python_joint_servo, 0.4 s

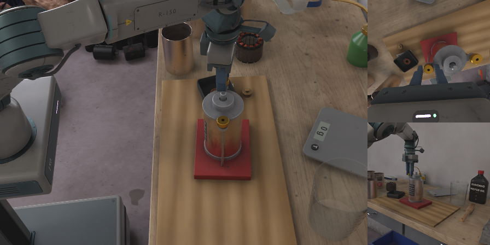R joints 45 45 69 81 -42 82 -139, 613 -56 193, 0 0 -100, -30 -95 0, 31. Torso joints 530. Camera 502 -737 868, 2 65 -76, 99 -10 -6
arm.servo_j([0.786, 0.783, 1.198, 1.419, -0.730, 1.423, -2.421])
arm.gripper.move(0.031)
torso.move(0.530)

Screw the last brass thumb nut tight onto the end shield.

arm.servo_j([0.741, 0.721, 1.080, 1.417, -0.638, 1.378, -1.975])
arm.gripper.move(0.000)
